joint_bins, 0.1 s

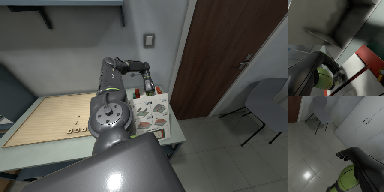R joints 128 92 -82 125 -85 96 -147, 331 -378 1211, 0 0 -100, 100 1 0, 96, tips 15 -12 123, 21 106 124, 4 106 125, -13 107 122, -28 104 102. L joints 93 85 -117 61 135 -87 -148, 326 576 908, 25 -2 -97, 32 94 6, 7, tips 15 -37 124, 23 -59 125, 7 -59 126, -10 -43 56, -22 -41 51. Torso joints 459. Base. Head 66 43. Camera 55 77 1433, 30 67 -68, 91 -41 0

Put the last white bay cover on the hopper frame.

128 128 128 128 128 128 128 255 128 128 128 128 128 128 128 128 128 128 128 128 128 128 128 125 124 127 120 134 124 124 0 128 128 128 128 128 128 128 128 128 128 128 128 128 128 128 128 128 128 128 128 128
